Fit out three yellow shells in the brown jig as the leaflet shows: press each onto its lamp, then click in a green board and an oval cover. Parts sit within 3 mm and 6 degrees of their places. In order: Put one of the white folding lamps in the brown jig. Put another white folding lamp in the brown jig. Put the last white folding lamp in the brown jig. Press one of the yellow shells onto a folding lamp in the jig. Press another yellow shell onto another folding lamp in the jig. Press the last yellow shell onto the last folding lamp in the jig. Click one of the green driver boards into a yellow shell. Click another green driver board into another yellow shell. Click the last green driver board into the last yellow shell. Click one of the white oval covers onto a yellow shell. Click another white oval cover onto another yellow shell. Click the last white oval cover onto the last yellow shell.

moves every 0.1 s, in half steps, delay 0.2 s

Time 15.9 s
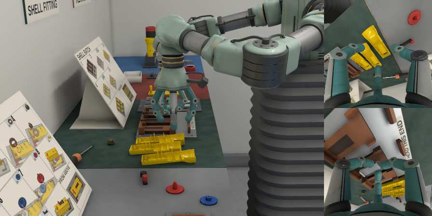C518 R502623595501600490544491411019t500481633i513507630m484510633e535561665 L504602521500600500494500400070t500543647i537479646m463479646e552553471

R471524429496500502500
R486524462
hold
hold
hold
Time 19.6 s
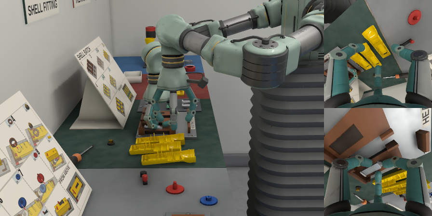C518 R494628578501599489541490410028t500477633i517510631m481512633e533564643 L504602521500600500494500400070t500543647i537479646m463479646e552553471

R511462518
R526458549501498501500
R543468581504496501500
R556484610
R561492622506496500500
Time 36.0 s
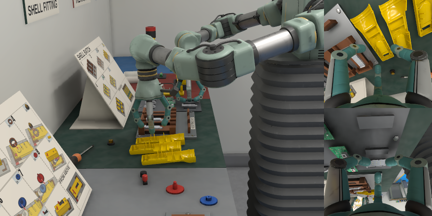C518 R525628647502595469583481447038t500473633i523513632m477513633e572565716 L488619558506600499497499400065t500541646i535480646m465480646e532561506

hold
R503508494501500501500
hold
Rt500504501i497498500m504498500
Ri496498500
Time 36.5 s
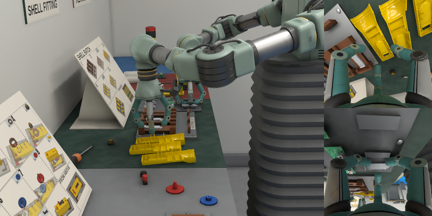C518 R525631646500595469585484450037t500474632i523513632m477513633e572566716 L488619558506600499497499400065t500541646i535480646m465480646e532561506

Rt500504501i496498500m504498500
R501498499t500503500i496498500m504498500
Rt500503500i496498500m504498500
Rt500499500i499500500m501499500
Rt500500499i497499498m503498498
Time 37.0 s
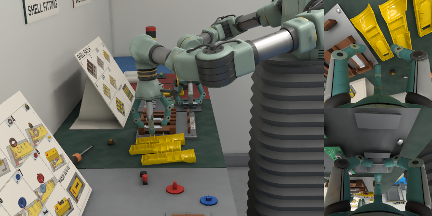C518 R525632646500595469585484450028t500478633i519511632m481511633e572567716 L488619558506600499497499400065t500541646i535480646m465480646e532561506

Rt500502499i496497498m504497498
Rt500503499
Rt500500501i501500501m500500501
Rt500502500i498499500m502499500
Rt500502499m502499499
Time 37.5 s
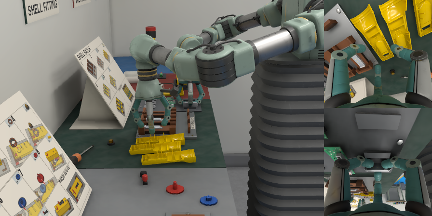C518 R525632646500595469585484450019t500481632i515508631m485508631e572566716 L488619558506600499497499400065t500541646i535480646m465480646e532561506

Rt500501500i501501501m498501501
Rt500499501
hold
hold
R501496499503500500500
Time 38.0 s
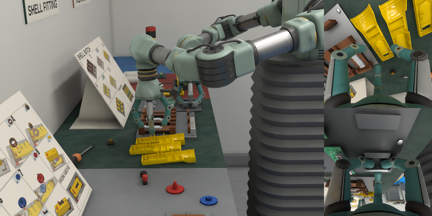C518 R525632646500595469585484450019t500482632i515509632m485508632e572566716 L488619558506600499497499400065t500541646i535480646m465480646e532561506

R503496497506500500500
R503496497
R504496498508500500500
R504496498508500500500
R504496498508500500500
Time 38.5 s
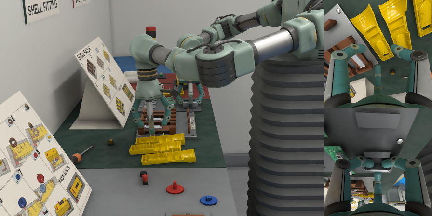C518 R525632646500596471585485450021t500481633i516509632m484509632e571566715 L488619558506600499497499400065t500541646i535480646m465480646e532561506

R503498497508500500500
R504498498508500500500
R503498497508500500500
R504496498508500500500
R503496497507500501500
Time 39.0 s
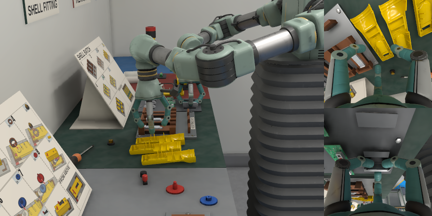C518 R525632646500597477585488449022t500481633i516509632m484509632e569565714 L488619558506600499497499400065t500541646i535480646m465480646e532561506

R504496498507500501500
R504496498508500500500
R503496500508500500500
R501496499508500500500
R503496497508500500500
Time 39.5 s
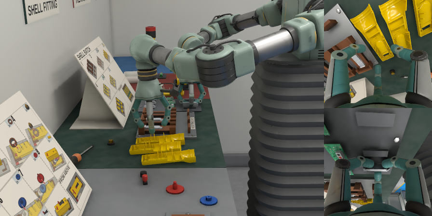C518 R526632646500598482585491448022t500481633i516509632m484509632e567565713 L488619558506600499497499400065t500541646i535480646m465480646e532561506

R503498497508500500500
R504498498508500500500
R504498498508502500500
R504496498507502501500
R504496498507500501500
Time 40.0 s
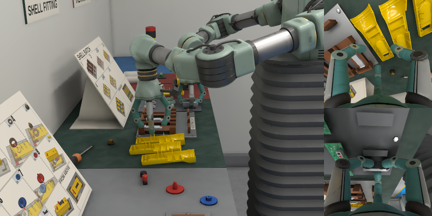C518 R526632646500599488585494448022t500481633i516509632m484509632e565564711 L488619558506600499497499400065t500541646i535480646m465480646e532561506

R504496498508500500500
R504498498508500500500
R503498497508500500500
R504498498508500500500
R504496498508500500500
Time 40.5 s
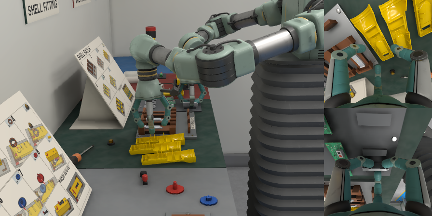C518 R526632646500600494585497447022t500481633i516509632m484509632e563563710 L488619558506600499497499400065t500541646i535480646m465480646e532561506

R503496500508500500500
R503496500507500501500
hold
hold
R501498499
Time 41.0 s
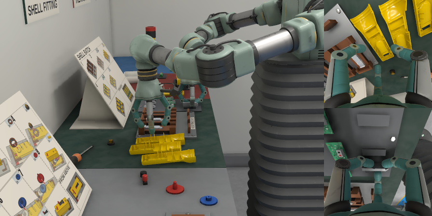C518 R527632646500600499585499447022t500481633i516509632m484509632e561562708 L488619558506600499497499400065t500541646i535480646m465480646e532561506

Rt500505500i497498500m504498500
Rt500506500i496498500
Ri496498500m504498500
Rt500501500i498499500
Rt500501498i497498498m503498498
Rt500502498i496498497m504498497
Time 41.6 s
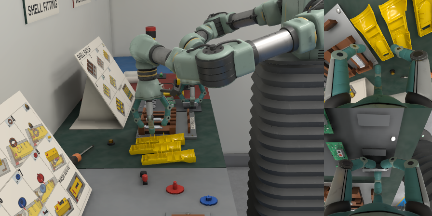C518 R526632646500600499585500447013t500486633i513508632m487507633e560562708 L488619558506600499497499400065t500541646i535480646m465480646e532561506

Rt500503498m504498497
Ri497499499m504498498
hold
hold
R503476500
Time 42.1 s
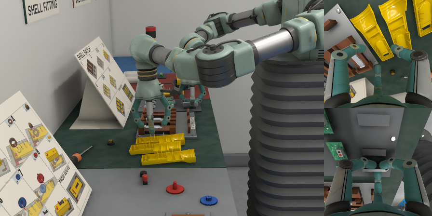C518 R526632646500600499585500447010t500487631i511506631m488507632e560562708 L488619558506600499497499400065t500541646i535480646m465480646e532561506

R498456496503500500500
R481436482506500500500
R456434462511502500500
R430450440517502499500
R408472425523502499500
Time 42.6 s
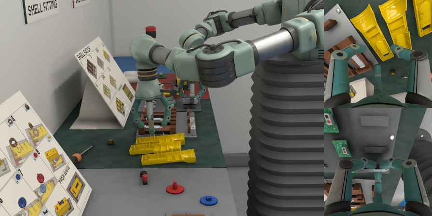C518 R526627646500600500585501447010t500487632i511506631m488507632e559559707 L488619558506600499497499400065t500541646i535480646m465480646e532561506

R395488416525502499500
R392496413525504499500
R392498413525504499500i498500499
R399502417524504501500m503497498
R423516436518502501500
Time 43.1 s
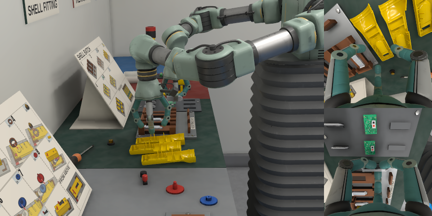C518 R508621632501599515584507446010t500487632i511506631m488507632e541553685 L488619558506600499497499400065t500541646i535480646m465480646e532561506

R449528458513502501500
R475528482
R491518495
R500504500501500501500
hold
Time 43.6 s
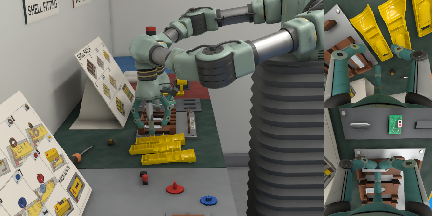C518 R493625620502596527583513446010t500487632i511506631m488506632e533552661 L488619558506600499497499400065t500541646i535480646m465480646e532561506

hold
R501498501
hold
hold
hold
hold
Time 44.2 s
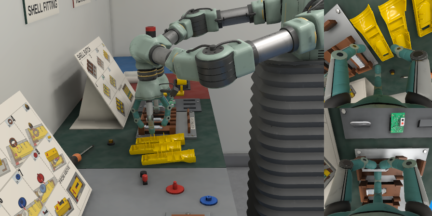C518 R493626620502596527583514446010t500487632i511506631m488506632e533553660 L488619558506600499497499400065t500541646i535480646m465480646e532561506

hold
hold
hold
R503496503
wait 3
R503500503
R504504504
R504506504
R503506503
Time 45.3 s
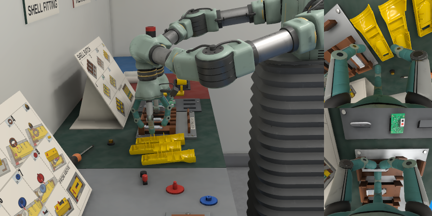C518 R493626620502596527583514446010t500487632i511506631m488506632e533553660 L488619558506600499497499400065t500541646i535480646m465480646e532561506

R501504501
hold
hold
Rt500501500i498501499m503498498
Ri499500500m501499500
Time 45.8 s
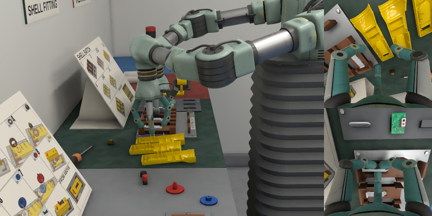C518 R493627621502596527583514446010t500487632i511506631m488506632e533554660 L488619558506600499497499400065t500541646i535480646m465480646e532561506

Rt500499500i501500500m499500500
Rt500498500i502501500m498501500
Rt500496500i503502500m497502500
Rt500495500i504503500m496502500
Rm497502500
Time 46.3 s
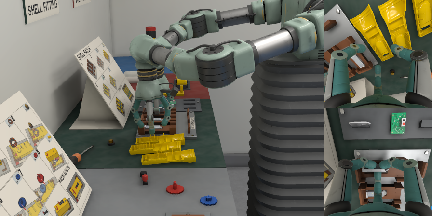C518 R493627621502596527583514446013t500486632i512506632m487507632e533554660 L488619558506600499497499400065t500541646i535480646m465480646e532561506

Rt500497500i503502500
Ri502501500
Ri502501501
R503498500t500499501
R503498497
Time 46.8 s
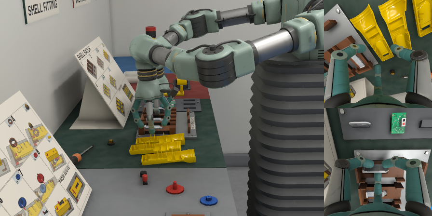C518 R493627621502596527583514446022t500481632i516509632m483509632e533554660 L488619558506600499497499400065t500541646i535480646m465480646e532561506

R501498493
R501498490
R502498489
R504498487
R502496486
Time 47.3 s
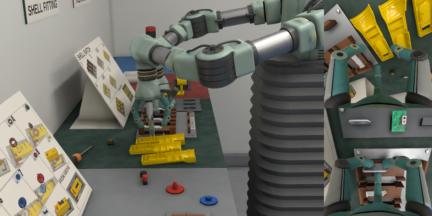C518 R493627619502596527583514446023t500480633i517510632m483509632e533554659 L488619558506600499497499400065t500541646i535480646m465480646e532561506

R501496487
R502494489
R501496493
hold
hold
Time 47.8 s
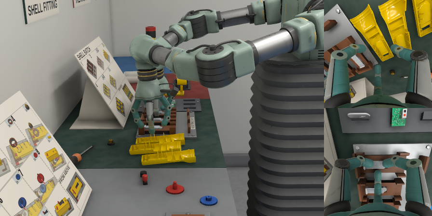C518 R493627617502596527583514446023t500480633i517510632m483509632e532554657 L488619558506600499497499400065t500541646i535480646m465480646e532561506

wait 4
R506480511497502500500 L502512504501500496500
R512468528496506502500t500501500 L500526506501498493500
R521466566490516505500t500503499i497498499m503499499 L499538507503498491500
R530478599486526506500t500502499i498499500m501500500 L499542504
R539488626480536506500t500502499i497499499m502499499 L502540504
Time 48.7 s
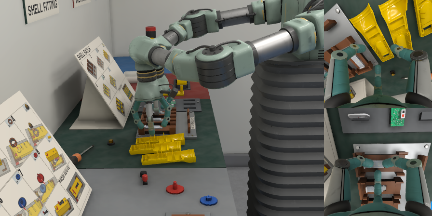C518 R493625617502596527582513445023t500480633i517510632m483509632e532553659 L488621558507600500497500400065t500541646i535480646m465480646e532562507

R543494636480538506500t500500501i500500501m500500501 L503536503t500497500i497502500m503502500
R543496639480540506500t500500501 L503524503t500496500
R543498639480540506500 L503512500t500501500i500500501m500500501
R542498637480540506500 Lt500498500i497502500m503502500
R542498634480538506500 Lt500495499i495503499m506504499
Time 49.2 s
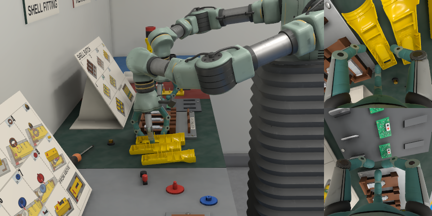C518 R500623640502599515568509427020t500482633i515509633m485509632e542554686 L488629559510600500498500400062t500540646i533481646m466480646e532567509

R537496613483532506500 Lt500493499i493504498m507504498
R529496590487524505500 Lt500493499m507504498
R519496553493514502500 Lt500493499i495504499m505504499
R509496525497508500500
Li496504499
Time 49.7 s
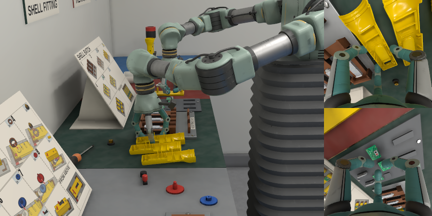C518 R507623665500600501548501412020t500482633i516509633m485509633e560556710 L488629559510600500498500400056t500538646i530482646m470482646e533567509

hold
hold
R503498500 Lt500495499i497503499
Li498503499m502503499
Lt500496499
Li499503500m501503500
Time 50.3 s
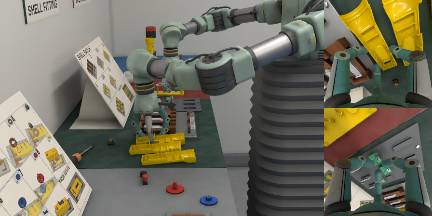C518 R507623668500600500545500411020t500482633i516509633m485509633e563556712 L488629559510600500498500400054t500538646i529482646m471482646e532567509

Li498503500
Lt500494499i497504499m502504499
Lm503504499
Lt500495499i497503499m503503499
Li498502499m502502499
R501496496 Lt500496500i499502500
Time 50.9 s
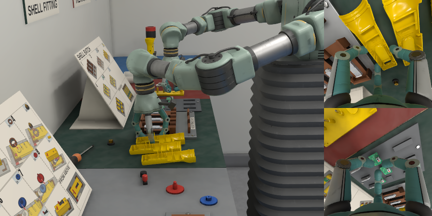C518 R507623668500600500545500411020t500482633i516509633m485509633e563556712 L488629559510600500498500400054t500538646i528482646m471482646e532567509

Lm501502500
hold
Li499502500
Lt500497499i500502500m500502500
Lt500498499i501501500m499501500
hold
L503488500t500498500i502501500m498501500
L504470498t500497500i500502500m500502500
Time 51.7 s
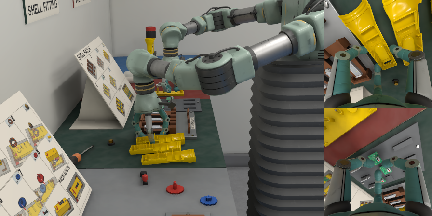C518 R507623668500600500545500411020t500482633i516509633m485509633e563556712 L488629559510600500498500400056t500538647i529482646m471481646e532567509

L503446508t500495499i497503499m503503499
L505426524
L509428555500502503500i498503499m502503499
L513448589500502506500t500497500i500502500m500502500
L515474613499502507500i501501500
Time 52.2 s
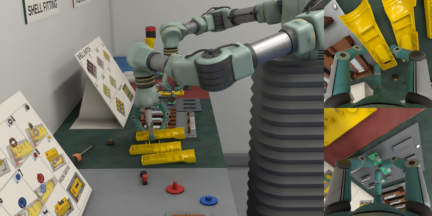C518 R507623668500600500545500411020t500482633i516509633m485509633e563556712 L488623560510600500498500400055t500538647i529482646m471482646e531563509

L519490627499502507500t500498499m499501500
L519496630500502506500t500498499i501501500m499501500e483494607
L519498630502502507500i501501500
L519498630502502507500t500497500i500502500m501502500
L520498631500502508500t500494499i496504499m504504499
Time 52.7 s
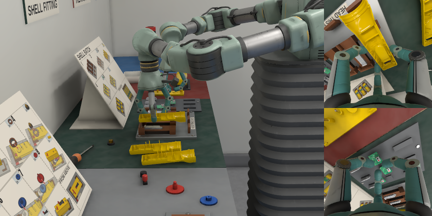C518 R507623668500600500545500411020t500482633i516509633m485509633e563556712 L490617581506600500497500400056t500539647i529481646m470481646e527560523

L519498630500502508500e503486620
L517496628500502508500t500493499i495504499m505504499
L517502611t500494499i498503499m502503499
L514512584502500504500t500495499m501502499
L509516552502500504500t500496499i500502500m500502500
